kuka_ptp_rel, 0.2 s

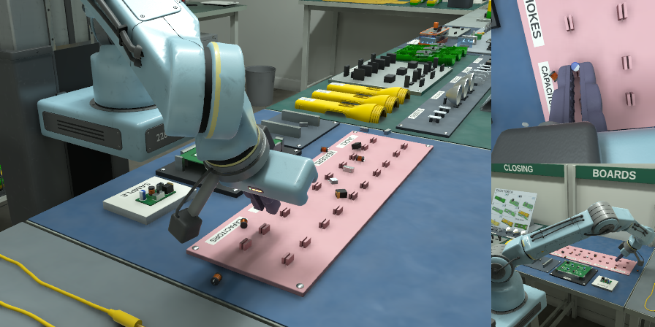R joints 57 64 38 71 -29 85 -145, 558 -291 43, 0 58 -82, 100 1 0, 6. Torso joints 487. Base. Camera 839 -766 319, -50 78 -38, 84 54 0

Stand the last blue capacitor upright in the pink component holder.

PTP_REL {A1 0.77, A2 3.40, A3 0.66, A4 -3.80, A5 0.24, A6 5.27, A7 -3.72}
GRIP(0.3)
